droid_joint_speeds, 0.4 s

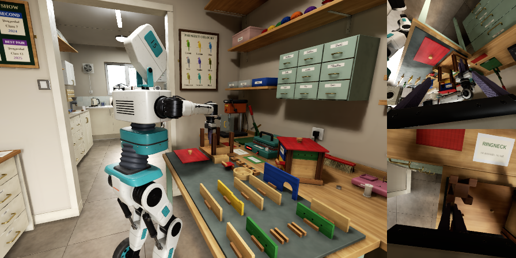R joints 85 7 -93 43 -91 83 69, 611 -99 849, 0 0 -100, -53 -85 0, 8. L joints 126 60 -118 104 141 -54 -48, 478 137 1095, 17 -71 -68, 97 23 0, 128. Torso joints 349. Base. Camera -559 -839 1240, 77 60 -20, 62 -79 0

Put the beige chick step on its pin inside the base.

[0.00, -0.01, 0.00, -0.02, 0.00, 0.01, -0.01, 0.42, 0.00, 0.00, 0.00, 0.00, 0.00, 0.00, 0.00, 0.00, 0.000, 0.000, 0.000, 0.000]
